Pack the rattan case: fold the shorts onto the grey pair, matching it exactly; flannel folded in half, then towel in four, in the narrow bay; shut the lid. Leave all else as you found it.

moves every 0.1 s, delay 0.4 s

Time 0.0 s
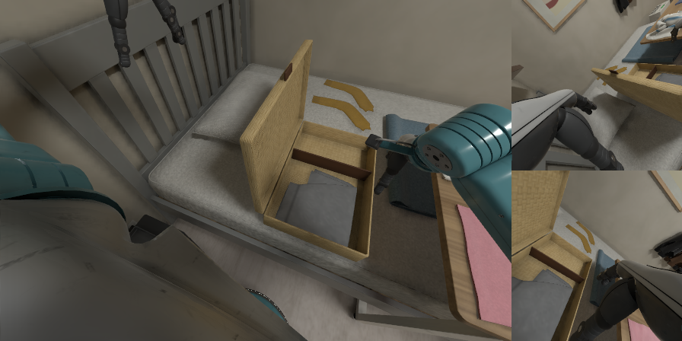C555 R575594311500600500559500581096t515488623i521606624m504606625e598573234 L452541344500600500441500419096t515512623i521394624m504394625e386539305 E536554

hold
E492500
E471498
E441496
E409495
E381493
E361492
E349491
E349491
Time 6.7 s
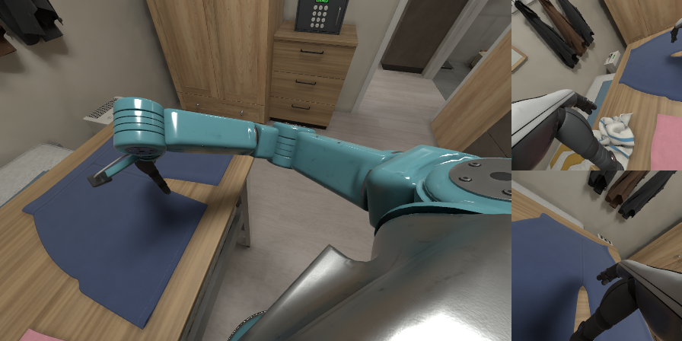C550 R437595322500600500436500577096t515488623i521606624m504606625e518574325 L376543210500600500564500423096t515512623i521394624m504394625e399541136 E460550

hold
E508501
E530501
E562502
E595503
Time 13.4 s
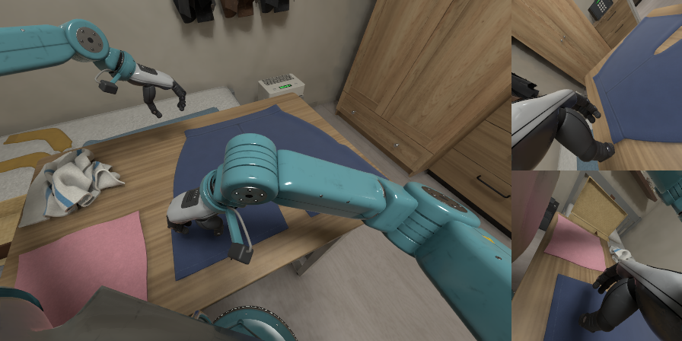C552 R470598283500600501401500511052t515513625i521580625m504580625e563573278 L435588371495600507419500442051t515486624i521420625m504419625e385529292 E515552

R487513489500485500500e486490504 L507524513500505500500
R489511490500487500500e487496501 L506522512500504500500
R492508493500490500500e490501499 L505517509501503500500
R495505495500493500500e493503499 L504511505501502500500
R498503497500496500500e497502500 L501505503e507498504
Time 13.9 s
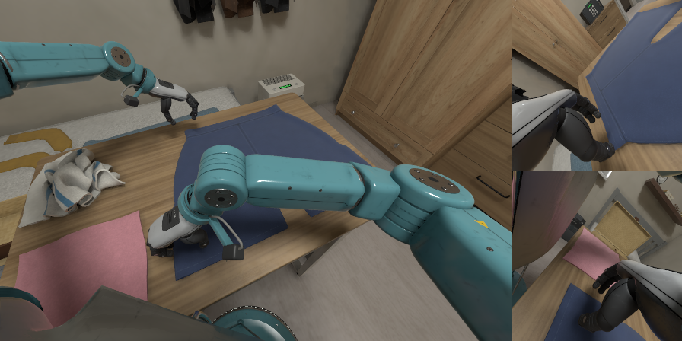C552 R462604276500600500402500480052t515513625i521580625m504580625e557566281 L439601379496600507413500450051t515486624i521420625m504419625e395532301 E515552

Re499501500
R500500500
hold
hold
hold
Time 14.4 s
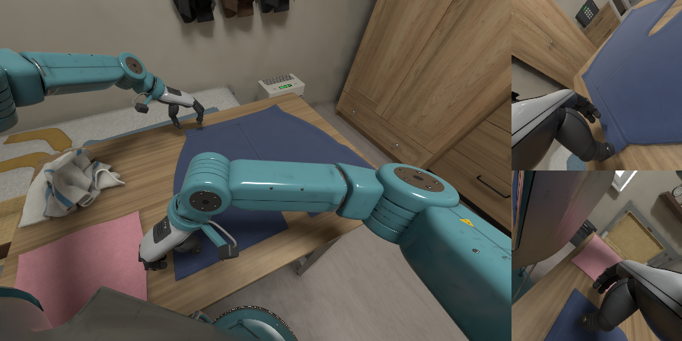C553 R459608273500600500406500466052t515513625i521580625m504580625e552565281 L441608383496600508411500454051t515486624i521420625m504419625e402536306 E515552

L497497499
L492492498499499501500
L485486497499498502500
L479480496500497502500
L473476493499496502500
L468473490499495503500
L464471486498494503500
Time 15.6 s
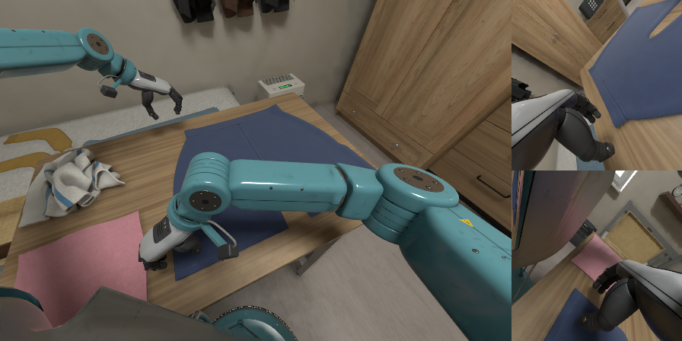C553 R459608273500600500406500466052t515513625i521580625m504580625e552565281 L425594378491599506416495446051t515486624i521420625m504419625e392527298 E515552

L473486469497490499500
L479491470497490498500
L486495472497491497500
L493498475497492497500
L501500479498492497500
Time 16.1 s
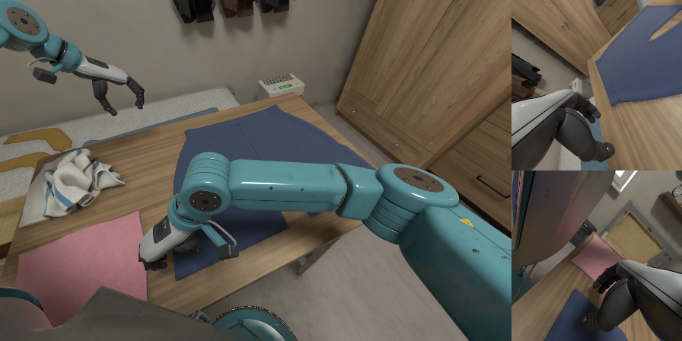C552 R459608273500600500406500466052t515513625i521580625m504580625e552565281 L405581364489599500426492434051t515486624i521420625m504419625e377525281 E515552

L507500483500493496500e495531486
L512500488501494496500e499533491
L516499492501495496500e502533497
L520496496502496496500e505530502
L520497497502497497500e507528505
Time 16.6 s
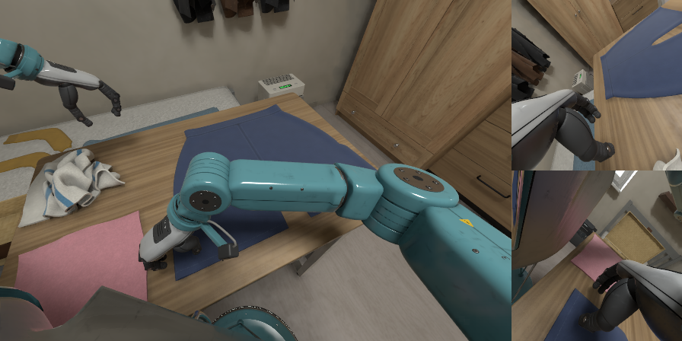C552 R459608273500600500406500466052t515513625i521580625m504580625e552565281 L399578350494600495437492423051t515486624i521420625m504419625e369539267 E515552

L520495499503497497500e508524507
L519493500503498497500e508520508
L516493501503498498500e507516507
L513494501502499498500e506512506
L509496501502499498500e505508505
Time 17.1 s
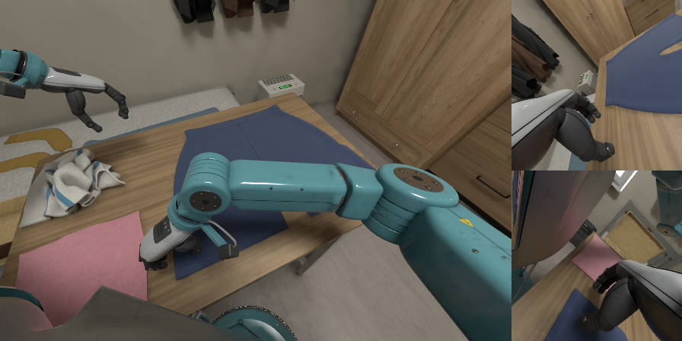C553 R459608273500600500406500466052t515513625i521580625m504580625e552565281 L408578346502600498444499417051t515486624i521420625m504419625e370556266 E515552

L505498500e503505503
Le501502501
hold
L500500500
hold
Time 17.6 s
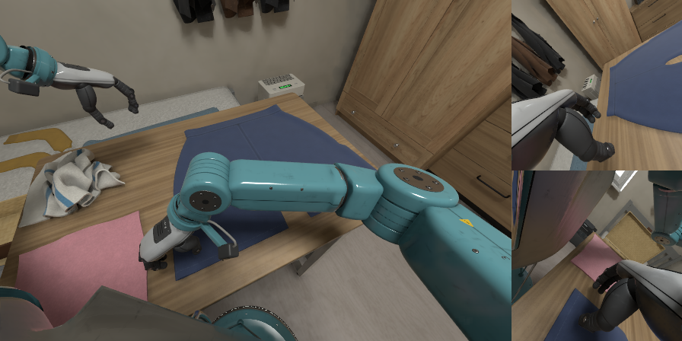C552 R459608273500600500406500466052t515513625i521580625m504580625e552565281 L416575347506600503447505416051t515486624i521420625m504419625e374563270 E515552

hold
L499500502
L495502506501500500500e504505504
L490506514502500500500e509513508
L486512524504501500500e515521513
L486519531504502500500e522525520
L491526536503504501500e531528526
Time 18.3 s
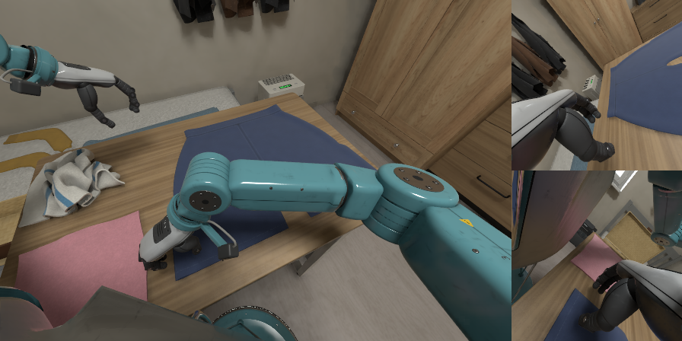C552 R459608273500600500406500466052t515513625i521580625m504580625e552565281 L416574347506600503447506415051t515486624i521420625m504419625e374564270 E515552

L501531539502508502500e539525533
L515534540502512503500e546520538
L531533538501516504500e550513540
L544528534500519506500e552505539
L551520528500520507500e551497536
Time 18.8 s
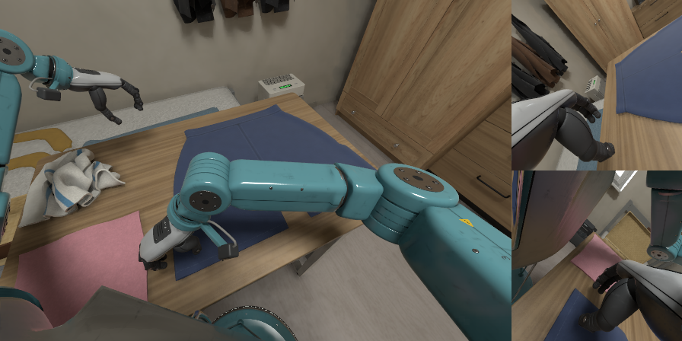C552 R459608273500600500406500466052t515513625i521580625m504580625e552565281 L410584362506600508443510418051t515486624i521420625m504419625e383574278 E515552

L550512522501520507500e546492530
L543506515501517506500e537490522
L532503509501513505500e525492515
L518501505501507503500e514495508
hold
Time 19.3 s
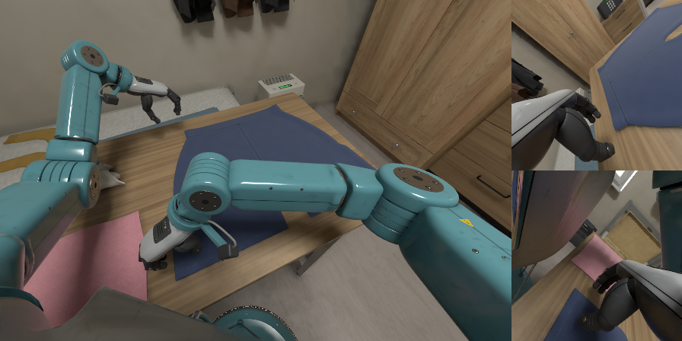C553 R459608273500600500406500466052t515513625i521580625m504580625e552565281 L429598379501600506420504440051t515486624i521420625m504419625e409579298 E515552

hold
hold
hold
R500502500 L500502500
R500503500 L500506499
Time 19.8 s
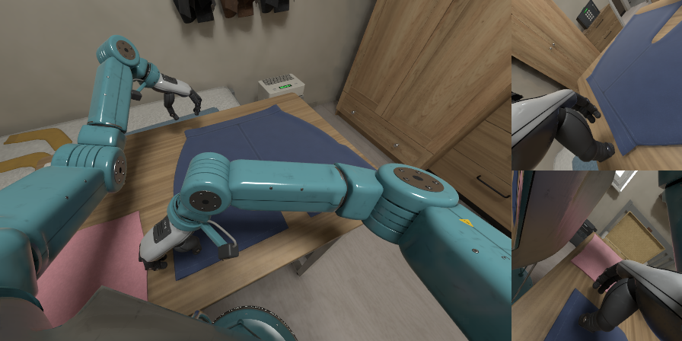C552 R459608273500600500406500466052t515513625i521580625m504580625e552565281 L440599383496600508411500454051t515486624i521420625m504419625e420575305 E515552

R499505500 L500510499
R499506500 L499514500
R498508499 L499517500
R498509499 L500518500
R498509499499500501500 L500519499
R499509499 L500519500
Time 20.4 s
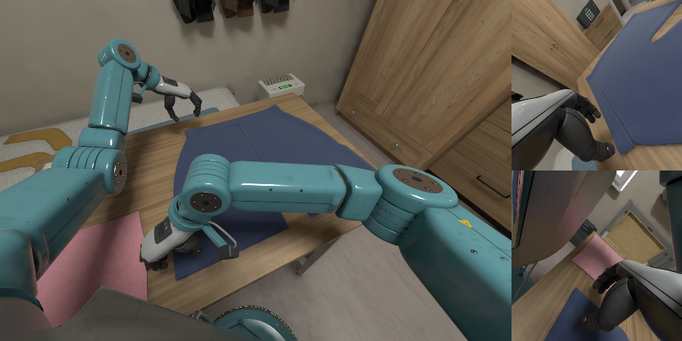C552 R459609273500600500406500466052t515513625i521580625m504580625e552566281 L440601382496600508411500454051t515486624i521420625m504419625e420577304 E515552

R499509499 L500518500
R499508500 L500515500
R498505500 L500511499
R499504500 L500508500
hold
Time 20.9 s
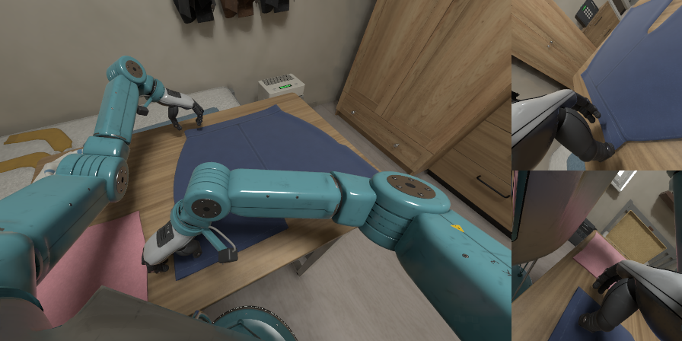C552 R458613273499600499406499466052t515513625i521580625m504580625e551569280 L440611382496600508411500454051t515486624i521420625m504419625e420580302 E515552

hold
hold
hold
R500501500 L500502500
R500503500 L500503500
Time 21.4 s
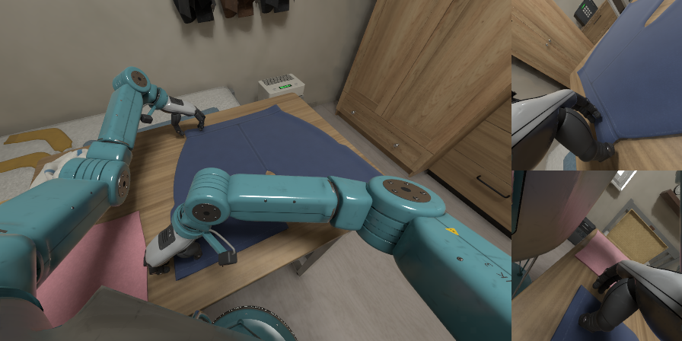C552 R458616273499600499406499467052t515513625i521580625m504580625e551570279 L440616382496600508411500454051t515486624i521420625m504419625e421582301 E515552

R500504500 L500504500
R500503500 L500504500
R500503500 L500504500
R500503500 L500503500
R500504500 L499503500
R500504500 L499504500
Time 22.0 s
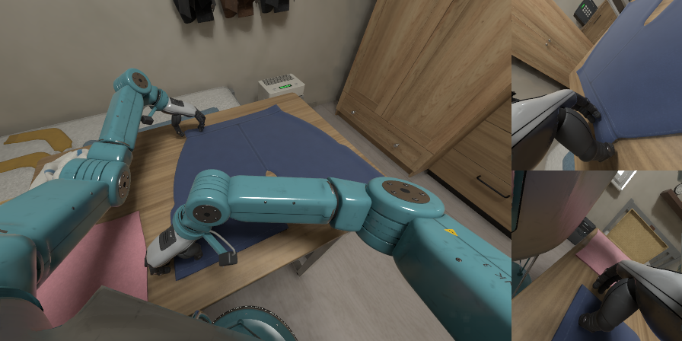C552 R458617273499600499406499466052t515513625i521580625m504580625e551571279 L440617382496600508411500454051t515486624i521420625m504419625e421582301 E515552

R500504500 L499504501
L500504501499500500500
hold
R501503501 L499504500
Li500499501
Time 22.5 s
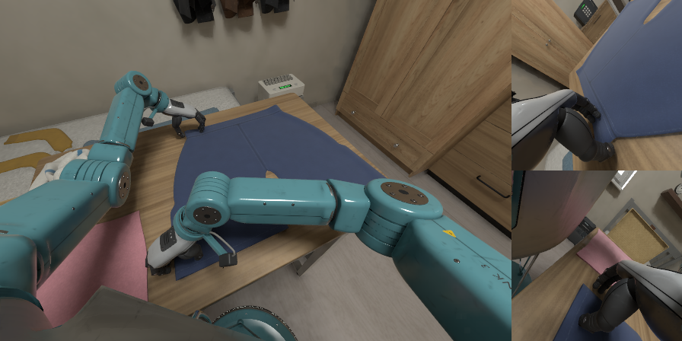C552 R458618273499600500406499467052t515513624i521580625m504580625e551571279 L440618383496600508411501454051t515486624i521420625m504419625e421582301 E515552

Rt501501500
Li500499501
hold
Li500498500
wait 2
Rt500505500i500495500m500495500 Lt500495500i500505500m500505500
hold
Rm500495500 Lt500495500m500505500
Rt500505500i500496500m500495500 Lt500496500i500505500m500505500
R499502500i500496500m500495500 Lt500496500i500505500m500505500
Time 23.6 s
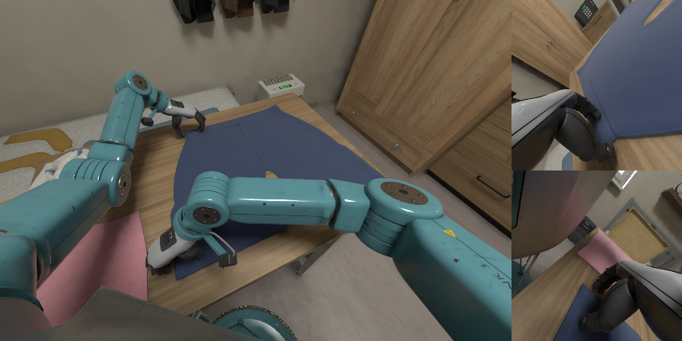C552 R458618273500600500406500466052t515513624i521580625m504580625e551571279 L440618383497600508411501454051t515486624i521420625m504419625e421582301 E515552

Rt500501500i500496500m500495500 Lm500505500
Ri500496500m500495500 Lt500497500i500502500m500505500
Ri500496500m500495500 Lt499497500i500501500m500505500
R500503500t501500500i500496500m500495500 Lt499496500m500505500
Ri500496500m500495500 Lm500505500
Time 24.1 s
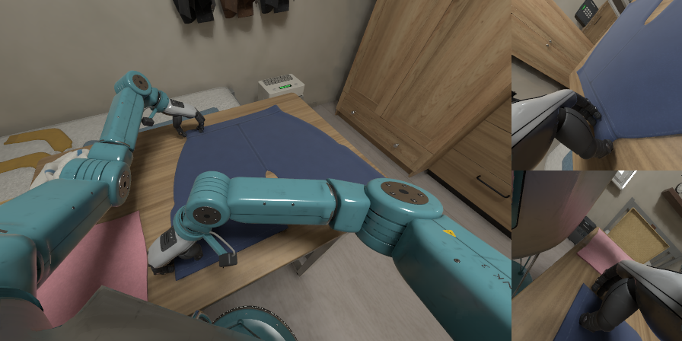C552 R458618273500600500406500467043t515515624i521573625m504572625e551571279 L440618383497600508411501454040t516480624i521423626m504427625e421582301 E515552

Ri500496500m500495500 Lt500496500i500501500m500505500
Ri500496500m500495500 Lt500496500m500505500
Ri500496500m500495500 Lt500496500m500505500
Ri500496500m500494500 L499505500t500496500m500505500
Ri500496500m500494499 Lt500496500m500505500
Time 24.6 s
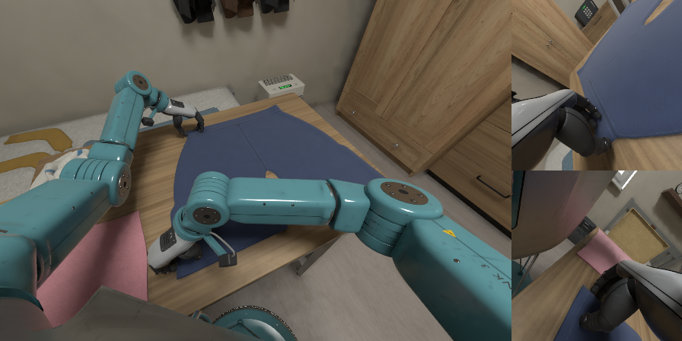C552 R458618273500600500406500467037t515514624i521567625m504565625e551571279 L440618383497600508411501454032t515476624i521422626m504434625e421582301 E515552

Ri500496500m500494499 Lt500496500m500505500
R500503501i500496500m500495500 Lt500496500m500505500
Ri500496500m500495500 Lt500496500m500505500
Ri500496500m500495500 L499504499t500495500m500505500
Ri500495500m500495500 Lt500495500m500506500
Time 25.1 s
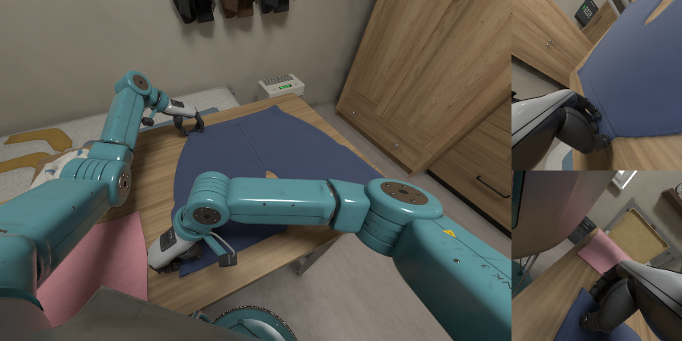C552 R458618273500600500406500466030t515514624i521561625m504557626e551571279 L440618383497600508411501454023t515471624i521422626m504441625e421582302 E515552

Ri500495500m500496500 Lt500495500m500506500
Ri500495500m500497500 L499505500t500494499m500505499
Ri500495499 Lt500493500
Ri500495499 Lm500502499
Rt501513499i500495498m500497498 L499504499t501492497i500505499m500505498
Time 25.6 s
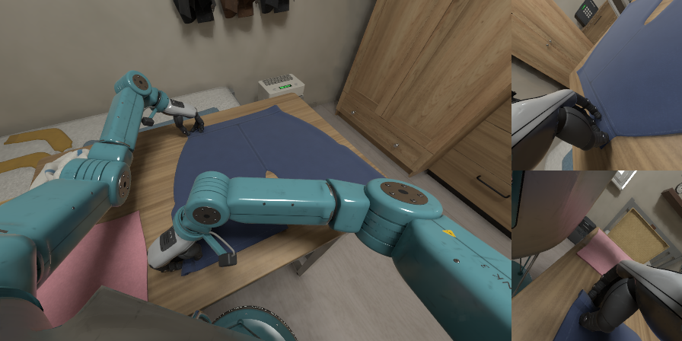C552 R458618273500600500406500467023t515514624i521555625m504549625e551571279 L440618383497600508411501454015t515466625i521422626m504448626e421582301 E515552

Rt502528495i499488495m501493496 Lt502477490i499516497m501510495
R500503500t504541488i498481489m501489493 Lt504465482i499524494m501514492
Rt504539486i497480489m501490494 L499504500t504467481i499524493m501513492
Lt502480488i500515495
Rt505533487i497482490 L499503500t502485490m500505497
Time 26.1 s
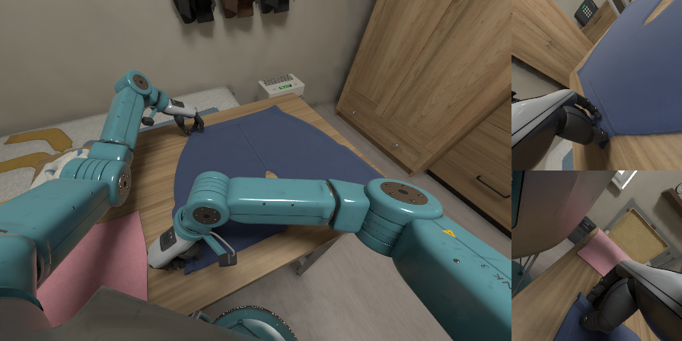C552 R458618273500600500406500466017t515515624i521548625m504546625e551571279 L440618383497600508411501454011t515463626i521423626m504450627e421582302 E515552

R500503500t505534486i497482489 Lm500503499
Rt505535486 L499504500t502486491
R500500500t505535485i497482489 L500500500500500500500t498515508i500499502m499491505
Rt505535485 L500500500m499491505
Lt498513507
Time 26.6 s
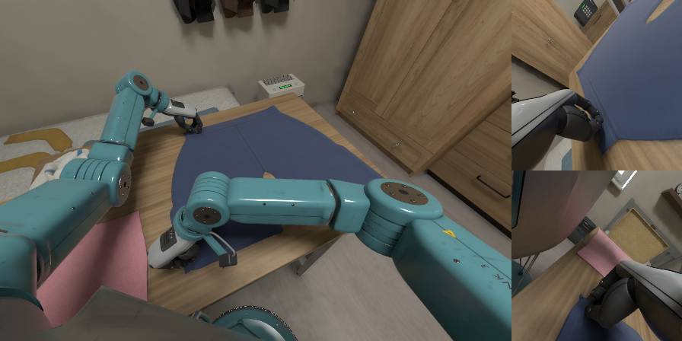C552 R458619273500600500406500466000t514529623i520542623m504542623e551571279 L440619383496600508411500454000t517441616i521436623m505463620e421582301 E515552

Lt498505503i499503501
hold
Lt498509501i500508500m500488501
L499501500t499515501i500502500m499484501
L499498500t499520501i500494500m499480502
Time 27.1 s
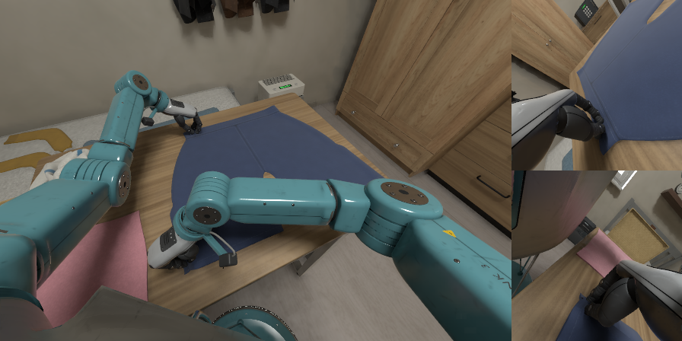C552 R458618273500600500406499466000t514530623i521543623m504543623e551571279 L440618383497600508411501453000t517452623i522436625m504456624e421582301 E515552

L499495500t499525500i500485499m500482500
L500491500t499528499i500477499m501482500
L501489500500501500500t500522500i500480500m501481500
L501489498499502500500t500512500i500489500m500486500
L500492494497504499500
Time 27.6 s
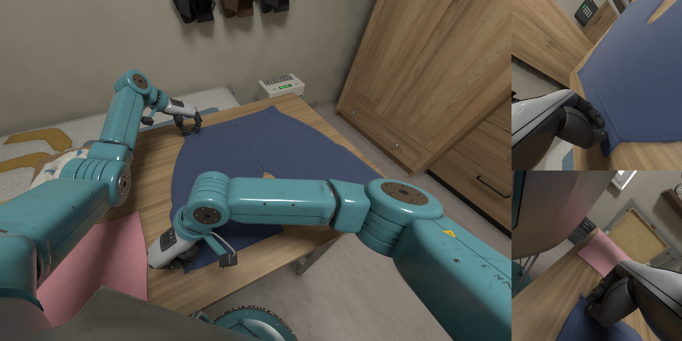C552 R458618273499600499406499466000t514530623i521543623m504543623e551571279 L440617383497600508411501453014t516466624i521437626m503438626e421582301 E515552

L499495490497506499500
L499498488497506499500
L500499487497505499500
L500500487498504499500
L499500487498503500500
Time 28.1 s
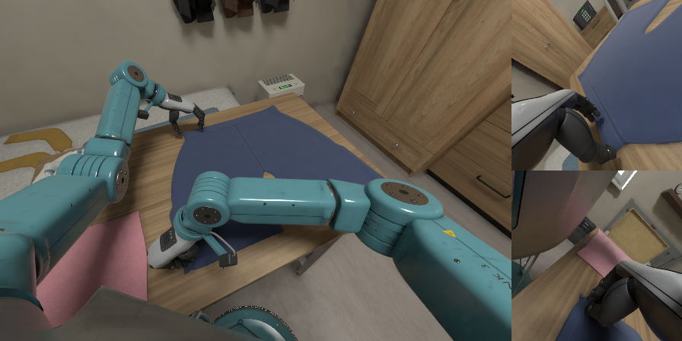C552 R458618273499600499406499466000t514530623i521543623m504543623e551571279 L440613381498600506410500457059t515491624i521416625m504416625e420580302 E515552

L499500487498503500500
L500499488498503499500
L500500489498503499500
L500500490
L500500493499501500500
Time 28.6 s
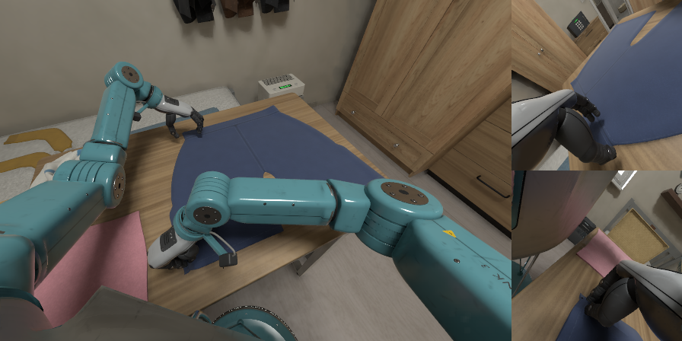C552 R458618273499600499406499466000t514530623i521543623m504543623e551571279 L440612374499600502407499464060t515491624i521416625m504416625e418582300 E515552

L500501495499501500500
hold
hold
hold
hold
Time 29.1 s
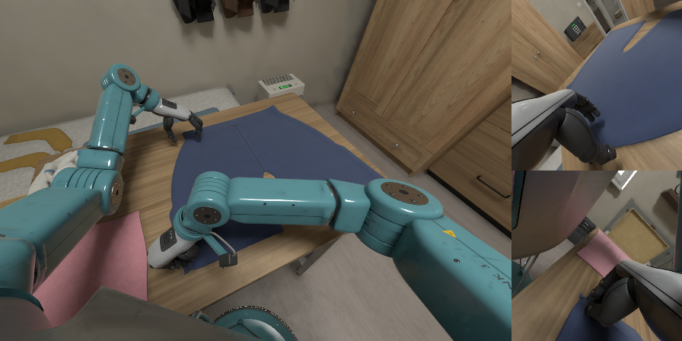C552 R458618273499600499406499466000t514530623i521543623m504543623e551571279 L440612369499600500405500468060t515491624i521416625m504416625e417585298 E515552

hold
L500504500501500498500
L501509500501500497500
L501512501502500496500
L501511501502500496500
L500507500
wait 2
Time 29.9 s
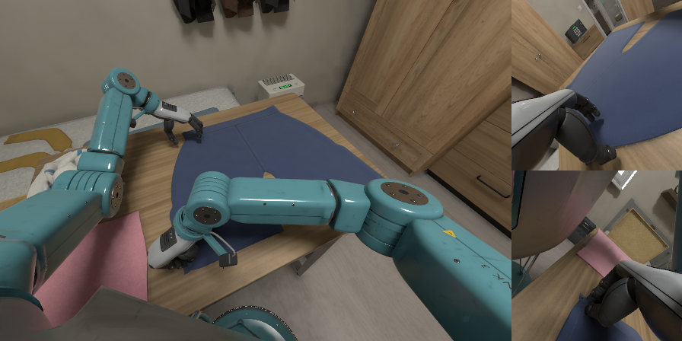C552 R458618273499600499406499466000t514530623i521543623m504543623e551571279 L440614369502600501405502468060t515491624i521416625m504416625e417586297 E515552

hold
L500501500
L500503500
L500504500
L500504500
L500504500
L500505500
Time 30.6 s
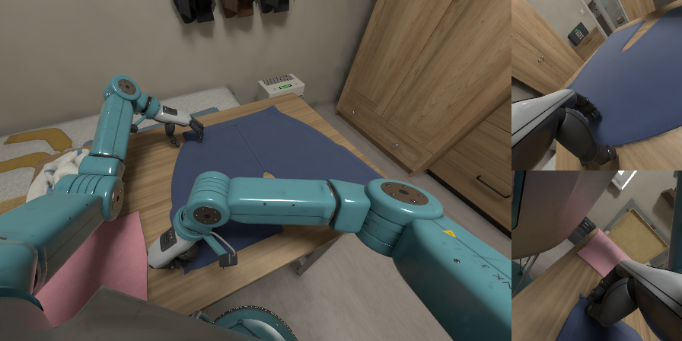C552 R458618273499600499406499466000t514530623i521543623m504543623e551571279 L440617369505600502405506468060t515491624i521416625m504416625e417587296 E515552

L500505500
hold
L500505500
hold
hold
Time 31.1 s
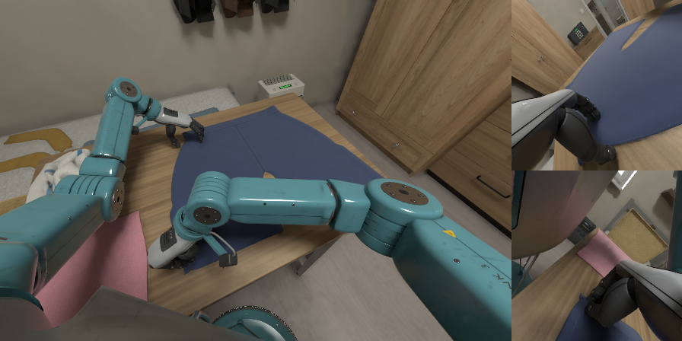C552 R458618273499600500406499466000t514530623i521543623m504543623e551571279 L440618369505600502405506468060t515491624i521416625m504416625e417587296 E515552

L500504500
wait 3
Lt500493500i500505500m500505500
hold
Li500505500m500505500
Li500505500m500505500
Li500505500m500505500
Li500505500m500505500
